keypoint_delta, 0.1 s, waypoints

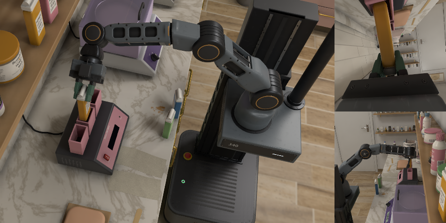R -145 956 698, -15 56 -82, 98 -1 -18, 24. Camera 2097, 9 82 57, 99 -12 0

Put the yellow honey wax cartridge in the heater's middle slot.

R501518500524500496477501505
